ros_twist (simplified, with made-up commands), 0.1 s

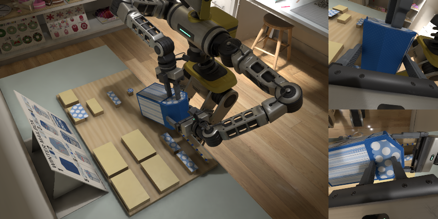R 292 178 193, -5 28 -96, -18 94 29, 39. L 296 232 134, -4 -96 -29, -100 2 6, 100. Base. Camera 854 924 1018, -41 -59 -70, -83 56 2

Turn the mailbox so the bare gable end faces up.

right_twist: {linear: {x: 0.042, y: -0.062, z: 0.049}, angular: {x: -0.04, y: -0.06, z: -0.31}}
right_gripper: {position: 0.039}
left_twist: {linear: {x: 0.000, y: 0.000, z: 0.000}, angular: {x: 0.00, y: 0.00, z: 0.00}}
left_gripper: {position: 0.093}
cmd_vel: {linear: {x: 0.000, y: 0.000}, angular: {z: 0.00}}
